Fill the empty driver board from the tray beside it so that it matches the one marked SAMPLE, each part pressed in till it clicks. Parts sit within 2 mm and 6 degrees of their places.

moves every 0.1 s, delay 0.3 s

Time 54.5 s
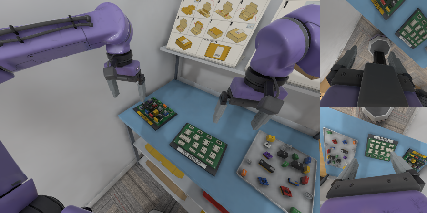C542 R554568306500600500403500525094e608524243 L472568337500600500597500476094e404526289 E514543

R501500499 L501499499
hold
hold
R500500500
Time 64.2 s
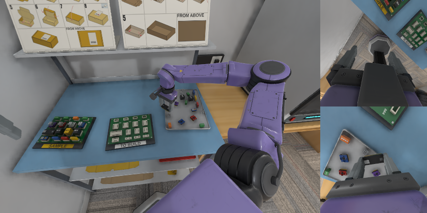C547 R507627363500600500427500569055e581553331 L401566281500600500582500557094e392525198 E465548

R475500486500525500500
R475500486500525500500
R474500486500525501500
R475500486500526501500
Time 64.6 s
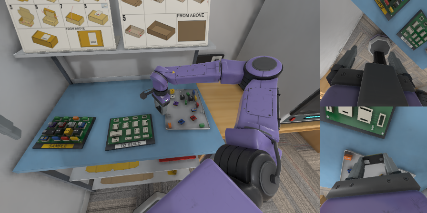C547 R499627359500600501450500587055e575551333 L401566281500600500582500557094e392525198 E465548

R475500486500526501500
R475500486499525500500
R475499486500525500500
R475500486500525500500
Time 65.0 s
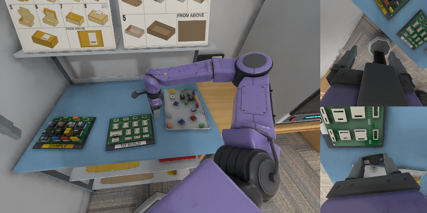C547 R491627355500600501476499597055e569550335 L401566281500600500582500557094e392525198 E465548

R475500486500525501500
R475500485500525501500
R475500486500526501500e478502504
R475500486500526500500e477503504
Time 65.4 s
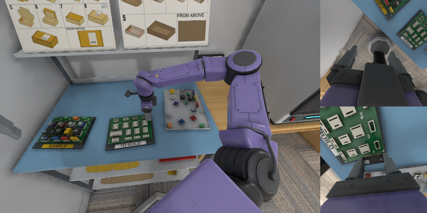C547 R483627350501600501504499600055e562549337 L401566281500600500582500557094e392525198 E465548

R475500486500526500500
R474499486500525500500
R475500486500525500500
R475500485500525501500
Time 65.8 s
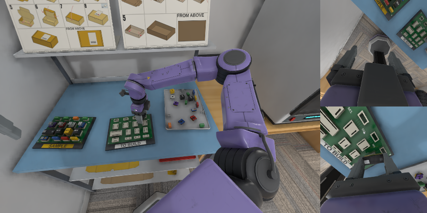C547 R475627346500600500532499595055e554550338 L401566281500600500582500557094e392525198 E465548

R475500486500525501500
R475499486500525501500
R475500486500525500500
R475500486500526500500
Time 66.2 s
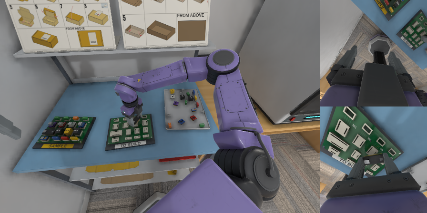C547 R467627341501600500557499582055e547550339 L401566281500600500582500557094e392525198 E465548

R475500486500526500500
R475500486500526500500
R475501486500525500500
R475501485500525500500
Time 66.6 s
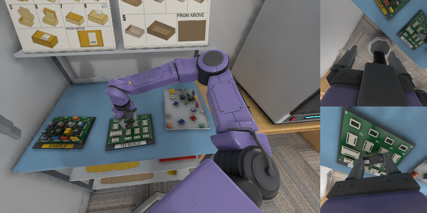C547 R459627337501600500578499563055e538550338 L401566281500600500582500557094e392525198 E465548

R475503486500525501500
R477506486500524501500
R479508488500522501500
R486509492500516500500
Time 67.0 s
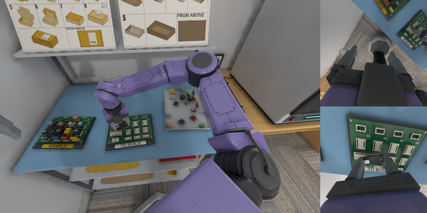C547 R451627333501600500592499538055e530551337 L401566281500600500582500557094e392525198 E465548

R492508496
R497505499
hold
hold
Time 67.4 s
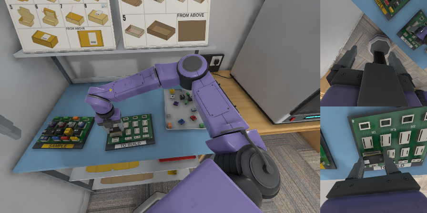C547 R444630329501600500599499516055e525553336 L401566281500600500582500557094e392525198 E465548

hold
hold
hold
hold
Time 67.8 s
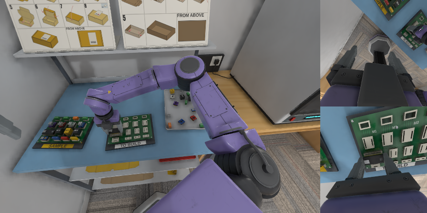C547 R444631329501600500599499515055e524554336 L401566281500600500582500557094e392525198 E465548

R500502500
R500504499500500501500
R500506499
R501507500
R501507500
R501507500
R500511500
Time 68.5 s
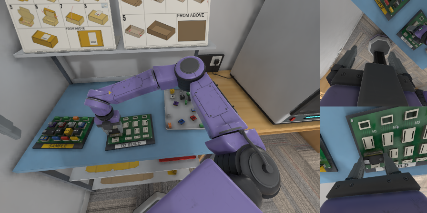C547 R444632329500600500599500515055e525554337 L401566281500600500582500557094e392525198 E465548

R500515500
R500515500
hold
R500505500
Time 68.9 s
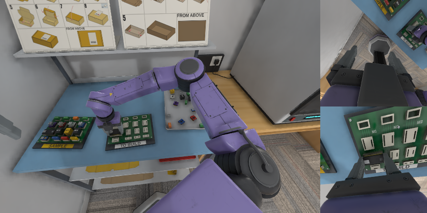C547 R444634329499600500599501515055e524556337 L401566281500600500582500557094e392525199 E465548

R500500500500500500500
R500498500
hold
hold
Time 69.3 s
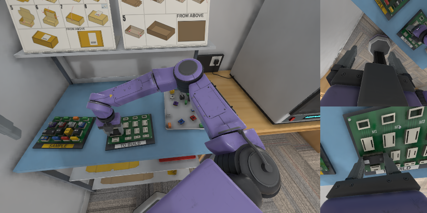C547 R444635329500600500599500515055e524556337 L401566281500600500582500557094e392525199 E465548

hold
R500498500500500500510
R500498500500500500509
hold
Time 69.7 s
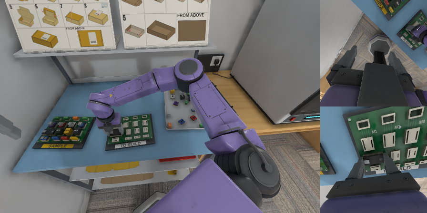C547 R444635329500600500599500515058e524556337 L401566281500600500582500557094e392525198 E465548

hold
R500497500
R500490500
R504483501
R511477504
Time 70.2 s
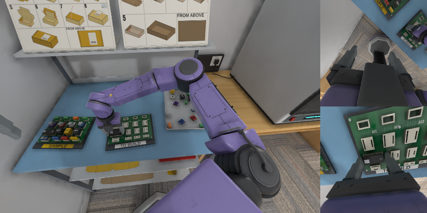C547 R444635329500600500599500515064e524556337 L401566281500600500582500557094e392525198 E465548

R525479509500500500478
R542486515500499500500
R556494521
R564499524500498500500
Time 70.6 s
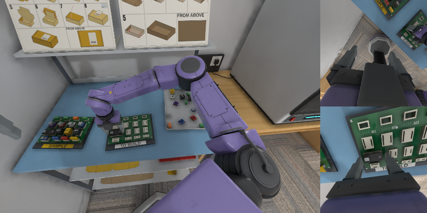C547 R446629329500600500599500515063e528552337 L401566281500600500582500557094e392525198 E465548

R567500524
R568501524500498499500
R568501524500498499500
R568501524
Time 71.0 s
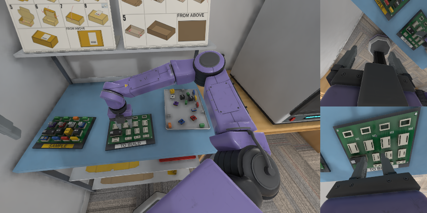C547 R463627336499600501599501516042e547551339 L401566281500600500582500557094e392525198 E465548

R568501524500498499500
R568501524
R568501524500498499500
R568501525
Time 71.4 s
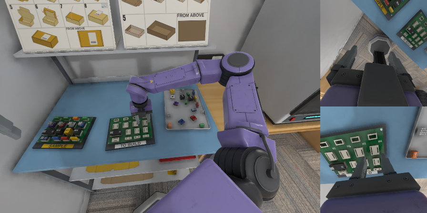C547 R484627343499600501598501518042e569553336 L401566281500600500582500557094e392525198 E465548

R568501525500498499500
R568502525
R568502524500498499500
R568502524500498499500
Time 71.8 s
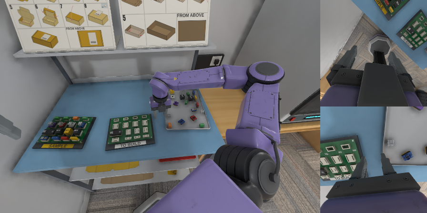C547 R506627351499600501598501520042e589559328 L401566281500600500582500557094e392525198 E465548

R568502524
R568503524500498499500
R563504523
R556505520499498498500
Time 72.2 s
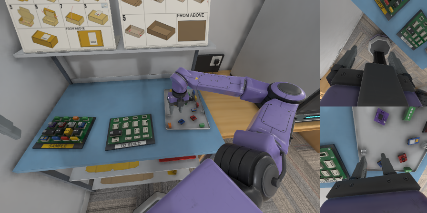C547 R527627359499600501598501522042e603574317 L401566281500600500582500557094e392525198 E465548

R543506515
R529507510500498498500
R516506506
hold
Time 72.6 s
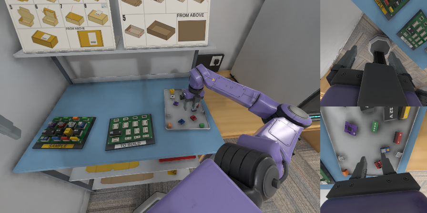C547 R546629366498600500597501524042e608585308 L401566281500600500582500557094e392525198 E465548

R503502502
hold
hold
hold
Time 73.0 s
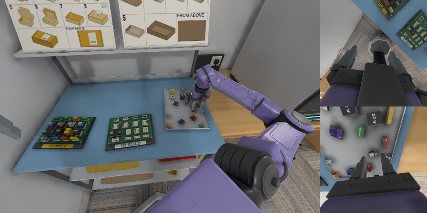C547 R552630368500600500597500525042e609586306 L401566281500600500582500557094e392525198 E465548

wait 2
R499506499
R499512499499501500500
R499517499
R500518499
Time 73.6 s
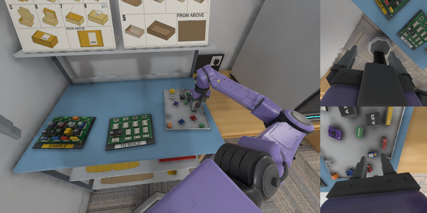C547 R552631368500600501597500525042e609586306 L401566281500600500582500557094e392525198 E465548

R500514499
R500510500
hold
hold
